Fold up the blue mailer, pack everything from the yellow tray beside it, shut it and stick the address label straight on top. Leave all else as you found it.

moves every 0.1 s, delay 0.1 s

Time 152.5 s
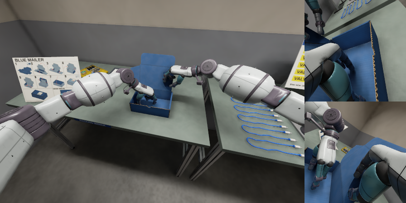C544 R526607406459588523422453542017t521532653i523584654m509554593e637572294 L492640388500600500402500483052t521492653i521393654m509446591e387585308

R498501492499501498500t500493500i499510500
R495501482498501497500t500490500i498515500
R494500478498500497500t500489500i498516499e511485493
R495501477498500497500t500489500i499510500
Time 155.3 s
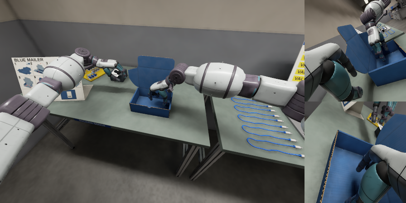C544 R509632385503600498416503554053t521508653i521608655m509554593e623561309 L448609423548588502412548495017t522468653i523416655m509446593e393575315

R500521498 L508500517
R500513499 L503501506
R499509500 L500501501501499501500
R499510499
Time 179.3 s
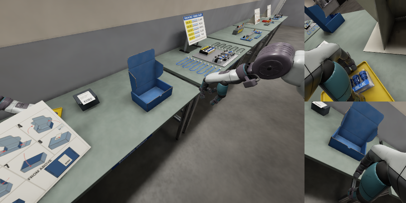C544 R567592350500600500440500580016t521533653i523583655m509555593e667541252 L348637343501600500404500471070t522487653i530397654m506397654e329544237

L500504500
hold
Lt500498500i500502500m500501500
Lt500494500i500505500m500505500
Lt500491500i500509500m500508500
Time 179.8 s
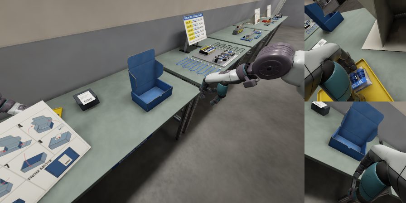C544 R567592350500600500440500580016t521533653i523583655m509555593e667541252 L348639343500600500404500471068t522487653i530398654m506398654e329544237

Lt500489500i500511500m500511500
Lt500498500i500501500m500501500
Lt500489498i500507499m500503499
Lt500501500i500502500m500502500
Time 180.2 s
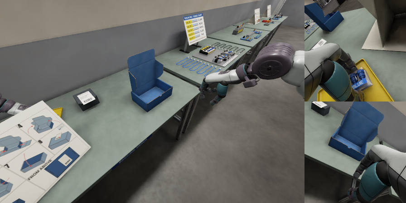C544 R567592350500600500440500580016t521533653i523583655m509555593e667541252 L348639343500600500404500471050t522477653i529407655m506407654e329544237

Lt500497500i500504500m500504500
Lt500503501i500499501m500504501
Lt501489499i500505499m500501500
Lt502478496i500512498m500504499
Lt502473494i500516497m500506498
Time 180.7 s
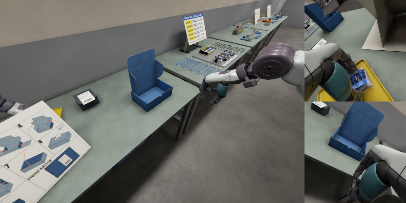C544 R567592350500600500440500580016t521533653i523583655m509555593e667541252 L348639343500600500404500471048t521477653i529408655m506409655e329544237

Lt501479495i500514497m500506498
Lt501480496i500515497m500507498
L500499500t501483497i500513498
L500495500t501485497i500511498m500506499
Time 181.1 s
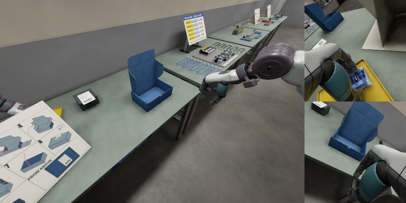C544 R567592350500600500440500580016t521533653i523583655m509555593e667541252 L348639343500600500404500471044t521474653i530409655m506408654e329544237

L500489500t501486497i500510498m500505499
L500478500t501487498i500509498
L500467500t501489498i500508499m500504499
L500461500
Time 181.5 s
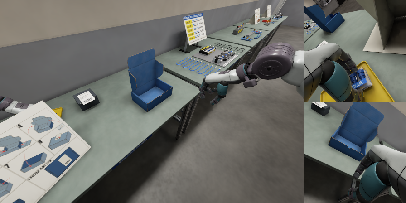C544 R567592350500600500440500580016t521533653i523583655m509555593e667541251 L348632343500600500404500471045t521474653i530409654m506408654e329543234

L500460500
L500460500t501489498
L500463500t501490498
L500477500i500507498m500503499
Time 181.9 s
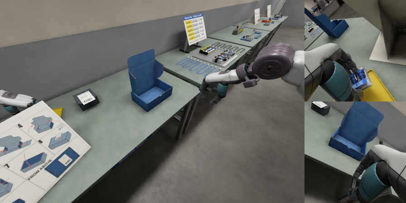C544 R567592350500600500440500580016t521533653i523583655m509555593e667541252 L348617343500600500404500471045t521475653i530409655m506408654e328541231

Li500507499
Lt501489498
Lt501486498i500508499m500504499
Lt501486498i500509498m500505499
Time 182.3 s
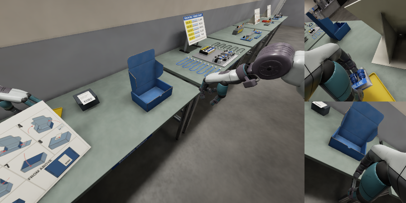C544 R567592350500600500440500580016t521533653i523583655m509555593e667541252 L348611343500600500404500471046t522475653i530409655m506408654e328541231

hold
L511497505500497500500t501487498
L530492515500491500500
R500500500 L544488522500488501500
